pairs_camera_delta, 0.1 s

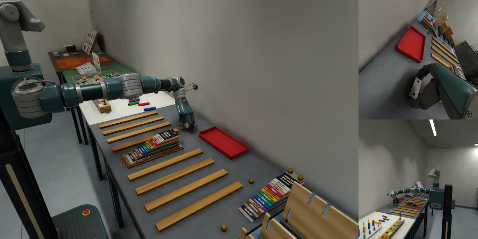R 42 26 1168, 0 89 46, 40 43 -81, 62, tips 15 8 125, 23 85 125, 7 86 125, -10 41 65, -22 39 60. Base. Camera 598, 0 -88 -47

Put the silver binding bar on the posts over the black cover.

position x=+0 y=+0 z=+0 grip=-9 thumb thumb_x=+0 thumb_y=+4 thumb_z=+0 index index_x=+0 index_y=-5 index_z=+0 middle middle_x=+0 middle_y=-5 middle_z=+0 ring ring_x=+0 ring_y=+0 ring_z=+0 little little_x=+0 little_y=+0 little_z=+0
